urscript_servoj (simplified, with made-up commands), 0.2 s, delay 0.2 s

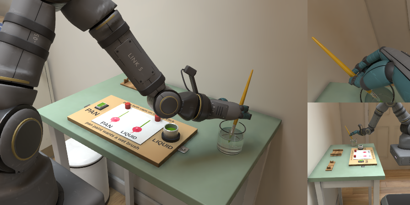R joints -22 31 -44 128 20 -39 87, 532 -216 913, 92 -1 -38, -1 -100 1, 4, tips 13 34 105, 17 50 106, 4 51 105. Torso joints 479. Base. Camera -77 -404 1248, 71 53 -47, 60 -80 1
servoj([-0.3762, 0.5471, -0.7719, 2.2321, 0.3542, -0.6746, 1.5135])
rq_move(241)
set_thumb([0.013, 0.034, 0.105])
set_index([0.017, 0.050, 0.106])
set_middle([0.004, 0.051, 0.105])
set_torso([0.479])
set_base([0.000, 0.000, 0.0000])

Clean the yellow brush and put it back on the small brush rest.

servoj([-0.3785, 0.5521, -0.7828, 2.2291, 0.3406, -0.6702, 1.5271])
rq_move(255)
set_thumb([0.014, 0.049, 0.099])
set_index([0.017, 0.042, 0.103])
set_middle([0.004, 0.045, 0.103])
set_base([0.000, 0.000, -0.0001])
